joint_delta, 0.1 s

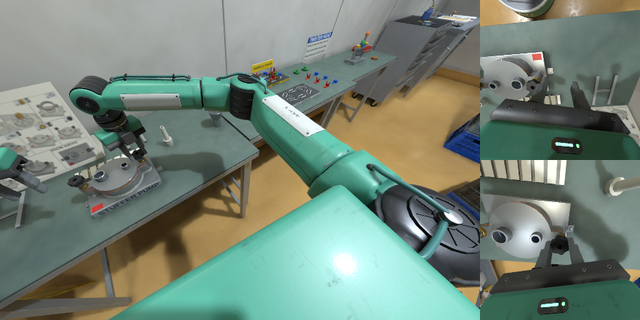R joints 90 3 -86 75 89 -94 -132, 609 99 116, 0 0 -100, 41 -91 0, 32. L joints 92 61 -81 107 -86 100 -140, 549 341 161, 0 0 -100, 11 99 0, 46. Torso joints 576. Base. Camera 124 -33 522, 56 -31 -77, -48 -88 0

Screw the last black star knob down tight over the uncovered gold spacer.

R505500495499506503554469 L501500500500501501500500 T499 B500500500
